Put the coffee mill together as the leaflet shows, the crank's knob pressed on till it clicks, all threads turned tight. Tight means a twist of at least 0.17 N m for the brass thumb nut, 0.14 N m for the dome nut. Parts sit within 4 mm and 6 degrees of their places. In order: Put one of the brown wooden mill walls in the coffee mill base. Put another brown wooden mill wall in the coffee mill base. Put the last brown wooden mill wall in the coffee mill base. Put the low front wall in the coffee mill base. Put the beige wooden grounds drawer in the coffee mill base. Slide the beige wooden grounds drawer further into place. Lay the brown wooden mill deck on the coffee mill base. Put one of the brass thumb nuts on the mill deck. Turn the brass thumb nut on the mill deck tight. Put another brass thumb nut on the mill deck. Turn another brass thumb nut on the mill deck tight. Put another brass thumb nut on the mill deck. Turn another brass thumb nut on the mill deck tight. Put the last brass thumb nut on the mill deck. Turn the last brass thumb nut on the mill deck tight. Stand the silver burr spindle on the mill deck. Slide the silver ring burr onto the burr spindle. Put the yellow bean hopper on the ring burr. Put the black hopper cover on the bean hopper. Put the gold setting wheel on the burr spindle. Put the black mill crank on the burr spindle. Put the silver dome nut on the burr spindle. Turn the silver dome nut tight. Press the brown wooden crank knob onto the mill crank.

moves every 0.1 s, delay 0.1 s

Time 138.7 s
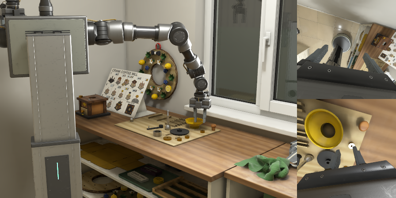C513 R573651753500600500593500464039e539528737 L320529770500600500571500571110e275454724

R507505495501497500500
R508506495501497500500
R507508495500497500500
R503507497
hold
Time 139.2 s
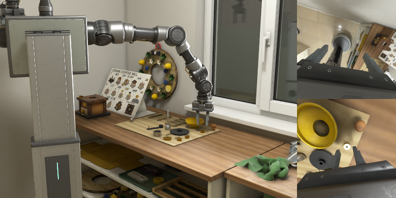C513 R577655750500600500595500470039e536535749 L320529770500600500571500570110e275454725

hold
hold
hold
hold
hold
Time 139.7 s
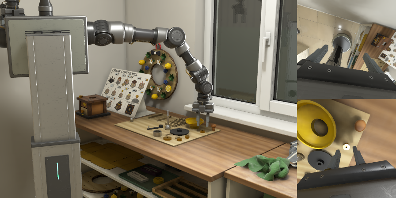C513 R577656750500600500595500469039e536535749 L320529770500600500571500570110e275454725

hold
hold
hold
R500504500
R500509500
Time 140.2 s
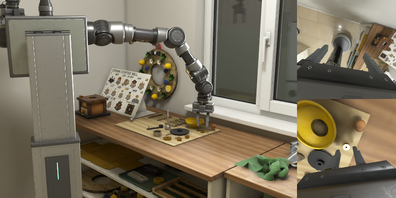C513 R577656750500600500595500469039e536536750 L320529770500600500571500570110e275454725

R500516501500499500500
R500519501
R499516500e496519501
R500510499
hold
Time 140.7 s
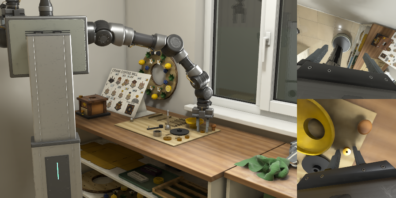C513 R577664750500600500595500470039e533546752 L320529771500600500571500570110e275454724

hold
hold
R499500500500500500461
hold
R500500500
